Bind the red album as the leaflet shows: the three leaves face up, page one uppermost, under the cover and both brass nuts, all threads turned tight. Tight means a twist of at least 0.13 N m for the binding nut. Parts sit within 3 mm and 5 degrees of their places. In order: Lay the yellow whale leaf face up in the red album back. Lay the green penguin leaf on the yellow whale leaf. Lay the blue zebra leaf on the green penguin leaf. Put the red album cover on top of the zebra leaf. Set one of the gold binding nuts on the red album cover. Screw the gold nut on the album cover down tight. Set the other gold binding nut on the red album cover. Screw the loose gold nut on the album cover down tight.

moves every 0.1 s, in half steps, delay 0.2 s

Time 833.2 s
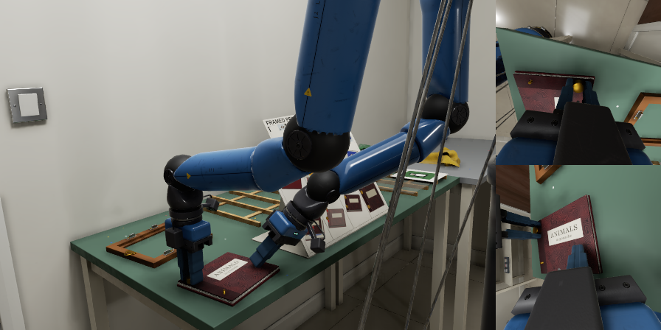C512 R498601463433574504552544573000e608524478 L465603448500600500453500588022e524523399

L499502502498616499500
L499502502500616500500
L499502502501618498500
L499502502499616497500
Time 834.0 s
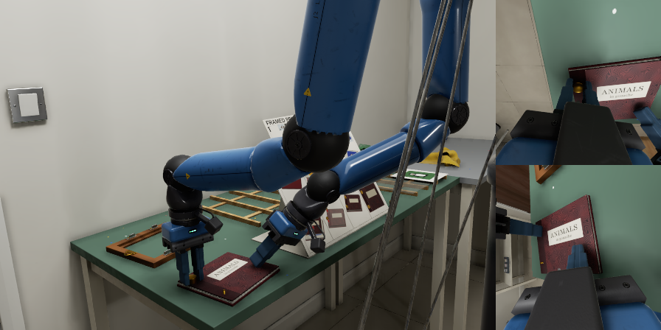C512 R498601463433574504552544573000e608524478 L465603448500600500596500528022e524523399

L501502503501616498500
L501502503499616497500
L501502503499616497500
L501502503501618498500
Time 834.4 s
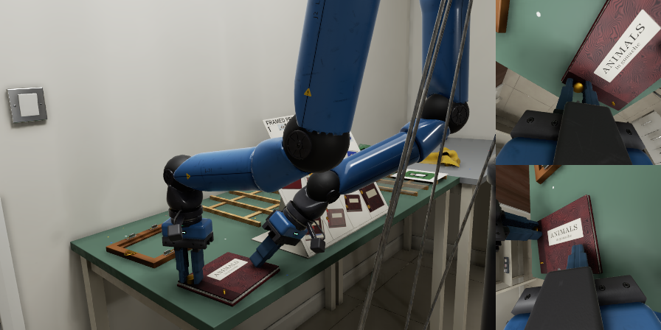C512 R498601463433574504552544573000e608524478 L465603448500600500582500443022e524523399

L501502503501616498500
L502502501500616500500
L502502501500616500500
L502502501499608497510
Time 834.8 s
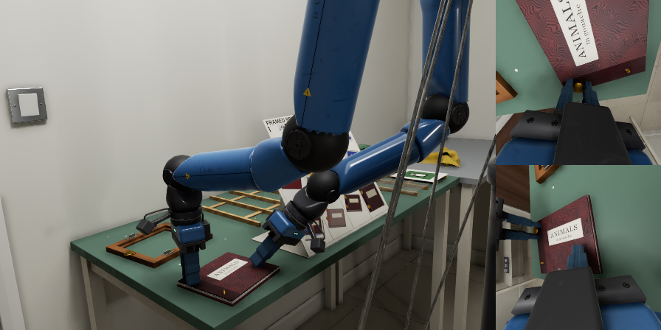C512 R498601463433574504552544573000e608524478 L465603448499600500507500400022e524523399

L502502501499568497500
hold
hold
L499500502500500500500
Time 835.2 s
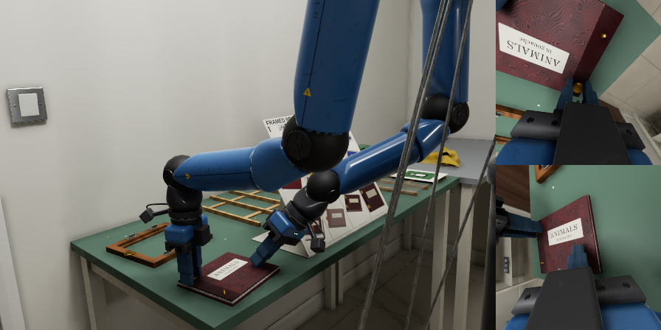C512 R499601463433574504552544573000e608524478 L465603449500600500456500410026e524523399

L497500501
hold
hold
hold
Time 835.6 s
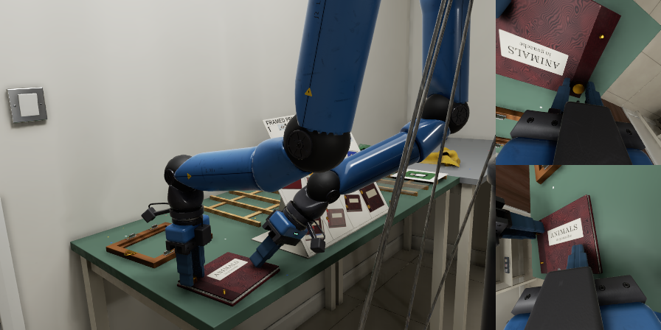C512 R499601463433574504552544573000e608524478 L465603449500600500456500410032e524523399

L497502501500450500500
L497502501500400500500
L497500501500386500500
L497500501500384500500
L497502501500384500500
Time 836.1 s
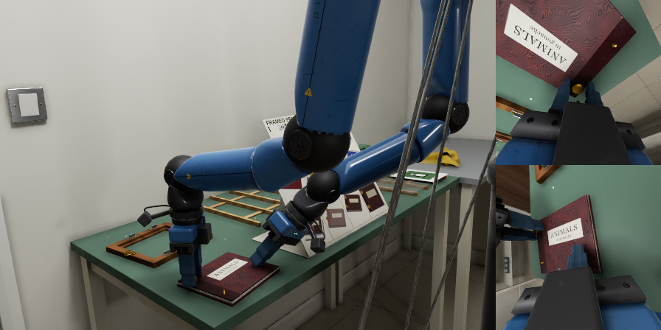C512 R499601463433574504552544573000e608524478 L465603449500600500514500401032e524523399

L497502501500384500500
L497502501500384500500
L500502500500384500500
L500500500500384500500
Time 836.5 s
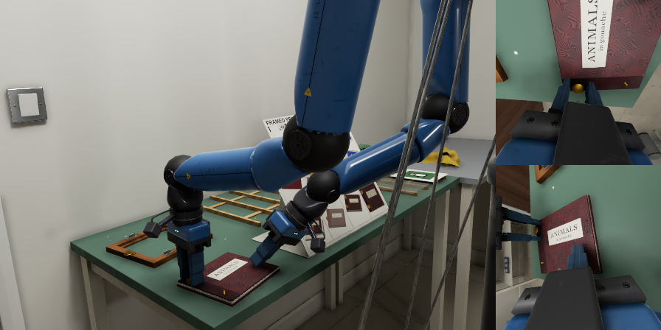C512 R499601463433574504552544573000e608524478 L465603449500600500580500440032e524523399

L497500501501384498500
L497502501501384498500
L497502501500384500500
L497502501500384500500
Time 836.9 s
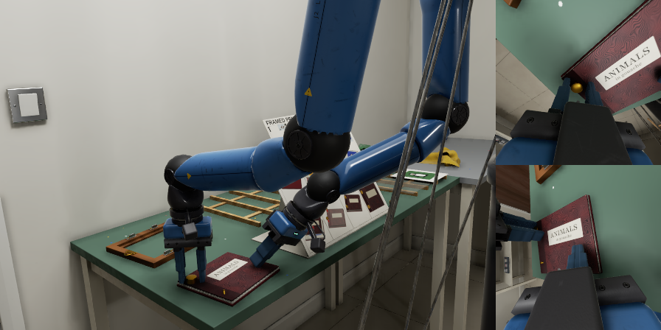C512 R499601463433574504552544573000e608524478 L465603449500600500597500524032e524523399

L497502501500384500500
L497502501500384500500
L497500501500384500500
L498500499500384500500
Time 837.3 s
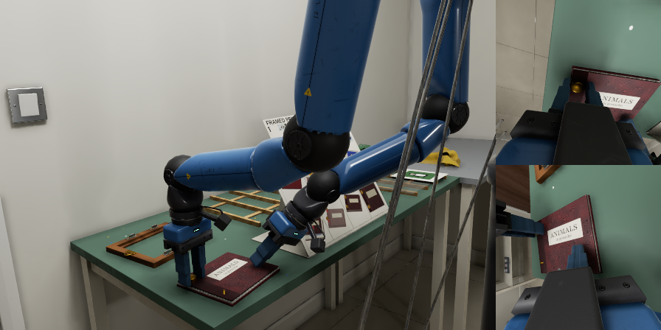C512 R499601463433574504552544573000e608524478 L465603449500600500542500591032e524523399

L498502499500384500500
L497502501500384500500
L496502502500384500500
L499502502500384500500
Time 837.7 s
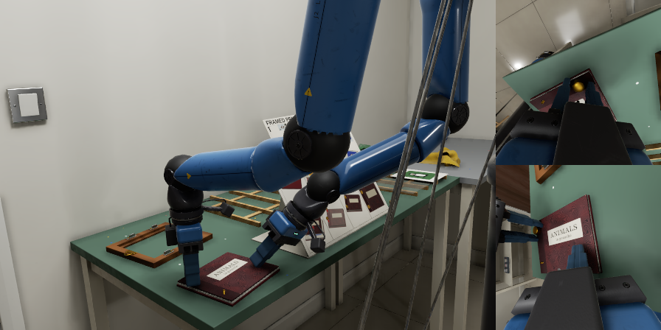C512 R499601463433574504552544573000e608524478 L465603448500600499446500584032e524523399

L500500500500384500500
L498500499500384500500
L497502501502392501468
L497502501502432501500
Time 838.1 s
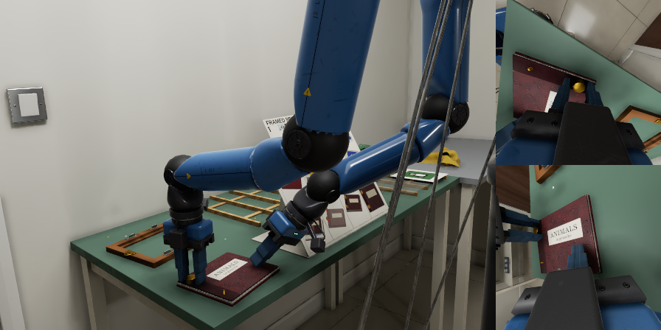C512 R499601463433574504552544573000e608524478 L465603449500600499401500511032e524523400

hold
hold
hold
L502502501499500497500
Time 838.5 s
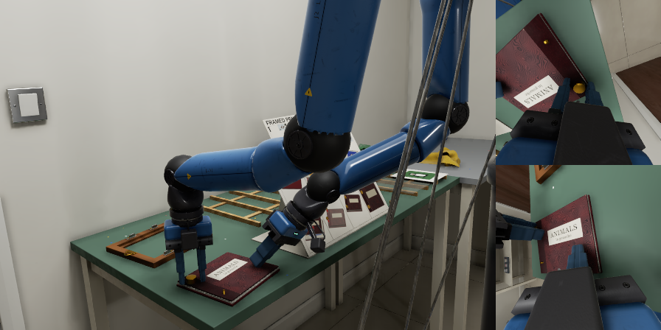C512 R499601463433574504552544573000e608524478 L465603448499600500402499481025e524523399

L502502501499508497500
L502502501499548497500
L502502501499590497500
L502502501501608498500
